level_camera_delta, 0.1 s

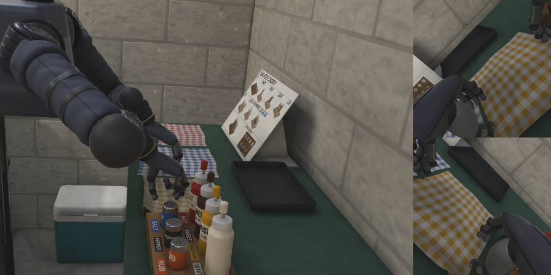R -60 550 1099, 2 100 0, 95 -2 33, 40, tips 15 19 124, 24 74 125, 7 74 126, -10 41 66, -21 39 60. L -85 551 1300, 2 100 0, -100 2 5, 40, tips 15 -19 124, 21 -74 125, 4 -74 125, -12 -75 121, -28 -76 110. Base. Camera 605, 3 33 94, 100 -9 0

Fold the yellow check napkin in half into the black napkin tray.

R515501502502501498500t500500500i500501501m500500500r500500499l500501499 L516501500500499497499t500500500i500500500m500500500r500500500l500500500 B500500500
